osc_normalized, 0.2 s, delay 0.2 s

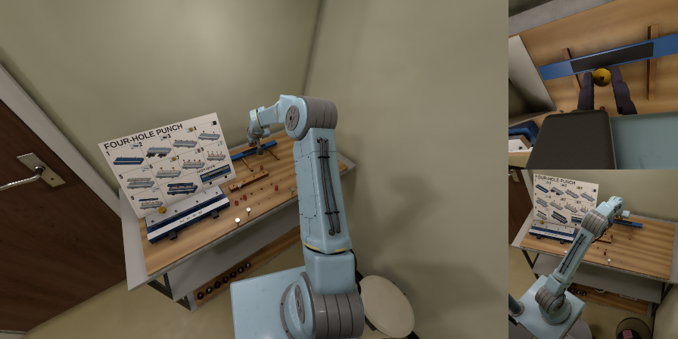R 734 36 94, 39 13 -91, 31 -95 0, 23. Head -12 45. Camera 19 168 641, 69 -14 -71, -20 -98 0

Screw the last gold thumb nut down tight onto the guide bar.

[-0.248, 0.133, 0.023, 0.003, 0.005, 0.058, 1.00, 0.000, 0.000]
